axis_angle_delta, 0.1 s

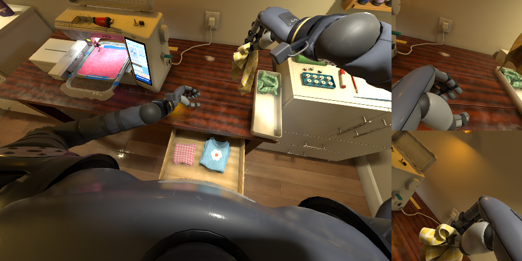R 534 -72 547, 43 30 -85, 70 49 52, 0, tips 13 37 125, 22 51 126, 3 54 127, -13 47 122, -28 49 110. L 475 74 325, 27 -78 -57, -96 -24 -13, 32, tips 15 -23 125, 21 -71 126, 4 -70 126, -12 -70 122, -28 -72 109. Base. Camera 109 11 802, 41 8 -91, 19 -98 0

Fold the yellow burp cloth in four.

right position: 0.0 0.0 0.0; gripper: 0.0; thumb: 0.7 4.1 -2.2; index: -0.4 -2.3 -1.2; middle: 0.2 -1.4 -0.7; ring: 0.0 0.1 0.0; little: 0.0 0.0 0.0
left position: 0.7 -0.8 0.3; rotation: -0.81 0.20 0.55 7.2; gripper: 3.2; thumb: 0.0 0.0 0.0; middle: 0.0 0.0 0.0; ring: 0.0 0.0 0.0; little: 0.0 0.0 0.0
base: 0.0 0.0 0.0
